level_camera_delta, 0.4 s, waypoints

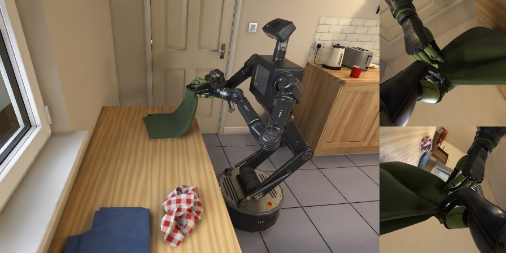R 47 525 1349, -96 16 -24, 23 -11 -97, 0, tips 21 47 122, 23 63 127, 3 57 125, -13 52 121, -27 54 109. L 70 520 1238, -97 17 -14, 17 14 -98, 0, tips 21 -48 120, 25 -62 127, 4 -56 124, -13 -51 122, -27 -52 110. Base. Camera 1574, 3 51 86, 100 -5 0

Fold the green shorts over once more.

R478500497500500500500t500532481i496473489m501491495r500500500l500500500 L476500496t499473483i495528488m501509495r500500500l500500500 B479500500
